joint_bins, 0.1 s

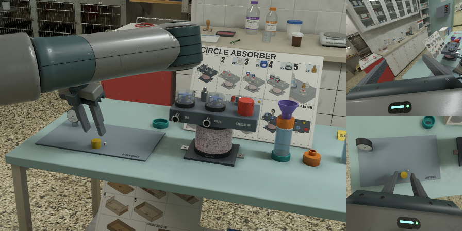R joints 93 38 -105 126 -117 80 96, 568 -157 68, 36 -3 -93, -7 -100 1, 46. L joints 57 35 -10 138 -124 89 19, 602 183 443, 83 -52 -20, -55 -82 -17, 128. Torso joints 675. Base. Camera -390 -825 575, 85 37 -37, 41 -91 3

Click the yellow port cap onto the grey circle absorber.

127 128 128 128 127 128 128 91 128 128 128 128 128 128 128 255 128 128 128 128
